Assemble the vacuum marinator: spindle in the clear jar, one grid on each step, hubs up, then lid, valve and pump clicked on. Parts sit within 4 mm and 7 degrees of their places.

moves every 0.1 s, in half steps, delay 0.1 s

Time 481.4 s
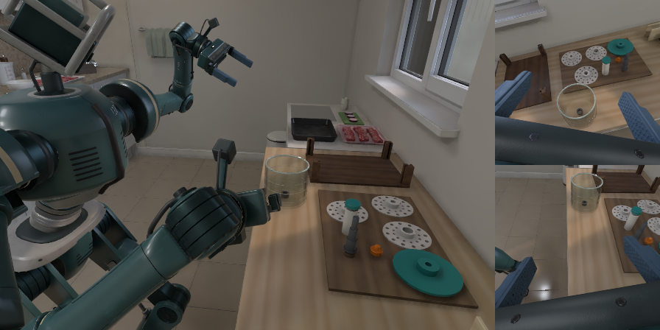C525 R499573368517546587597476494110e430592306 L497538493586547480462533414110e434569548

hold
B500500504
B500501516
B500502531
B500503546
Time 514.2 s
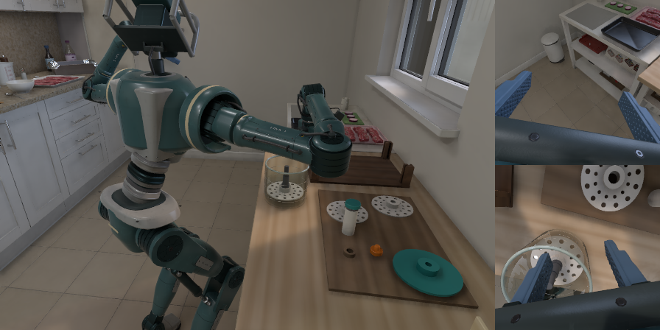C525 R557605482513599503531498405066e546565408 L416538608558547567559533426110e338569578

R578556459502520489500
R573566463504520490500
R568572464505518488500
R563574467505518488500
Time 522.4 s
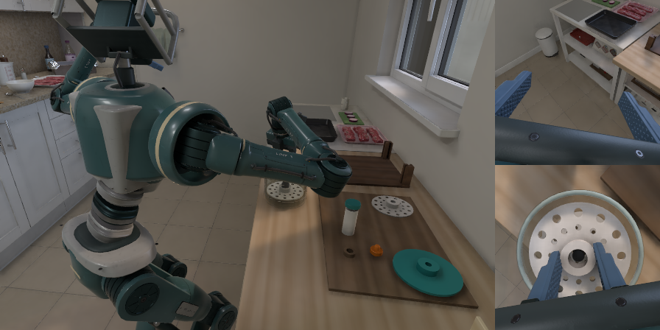C525 R535614494519596522576500435040e548582414 L410538562557547567559533426110e332569532

R500544500
R501544498
R501536498
R500528500
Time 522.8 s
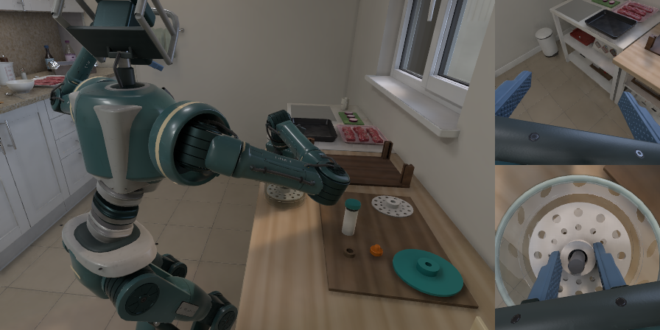C525 R535624494519596522576500435040e547586412 L410538562557547567559533426110e332569532

R500516500
hold
hold
R500500500500500500518
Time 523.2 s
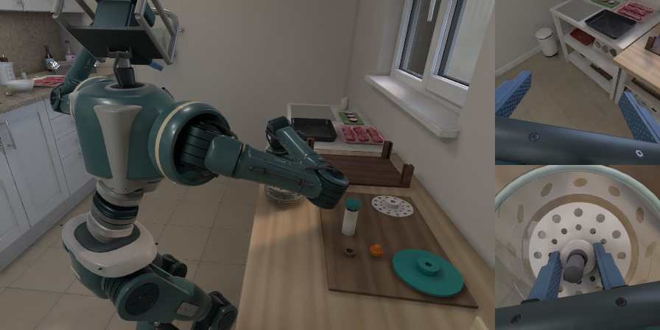C525 R535628494519596522576500435040e547587411 L410538562557547567559533426110e332569532

hold
hold
hold
R499488502
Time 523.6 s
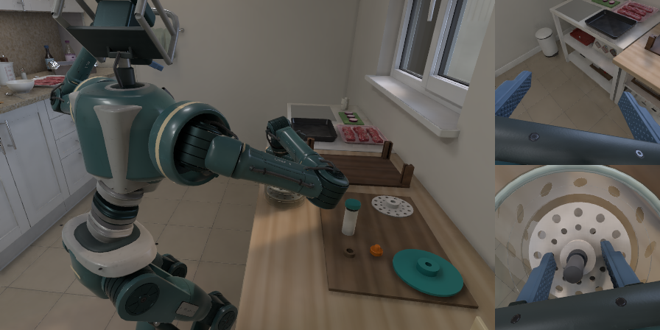C525 R535628494519596522576500435058e547587411 L410538562557547567559533426110e332569532

R500464500
R500436500
R501416498
R520412499504504495508
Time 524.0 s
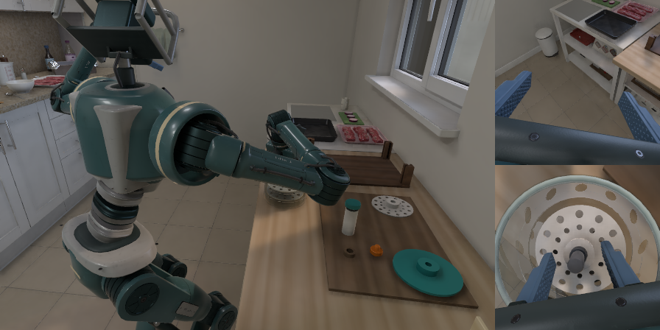C525 R535621494519596522576500435058e548585412 L410538562557547567559533426110e332569532

R551420494509508489500
R581444489513510488500
R603474486515510486500
R612500484515510486500
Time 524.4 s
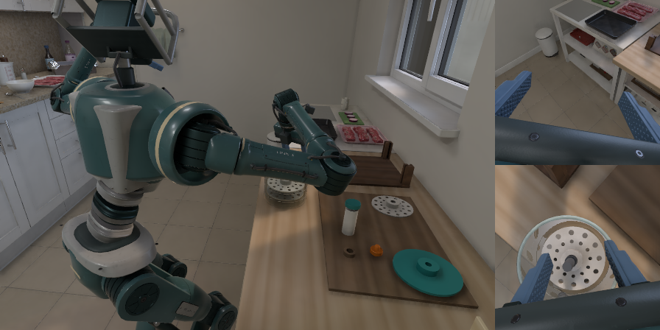C525 R545604493526593527573500431066e550578410 L410538562557547567559533426110e332569532

R611514483512510486500
R608520483511510488500
R610524484511510488500
R609528481509510489500
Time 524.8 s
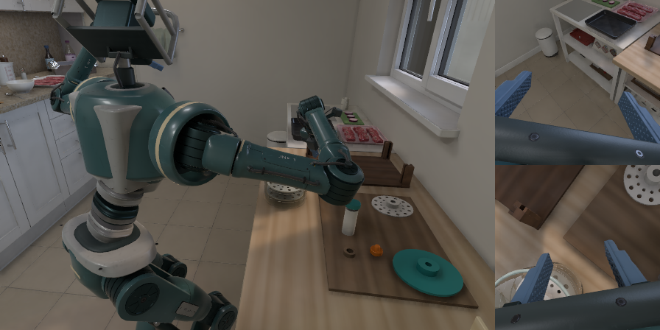C525 R568606489537587533567500426066e550577399 L410538562557547567559533426110e332569532

R606532482507510492500
R604536482505508494500
R602540483505508494500
R602544483504510495500
